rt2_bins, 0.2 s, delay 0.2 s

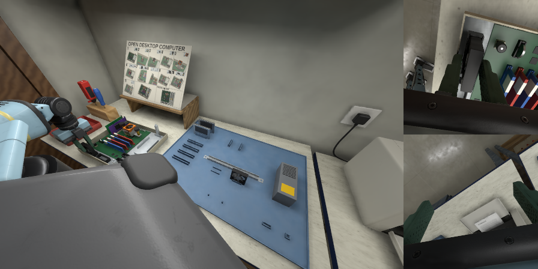R 331 -374 400, 0 0 -100, 0 100 0, 110. L 64 735 56, 0 0 -100, 91 41 0, 25. Base. Head 49 41. Camera 180 63 508, 49 57 -66, 75 -66 0

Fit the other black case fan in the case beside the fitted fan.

0 128 128 128 128 128 128 0 128 128 143 128 128 128 188 128 128 128 128 128
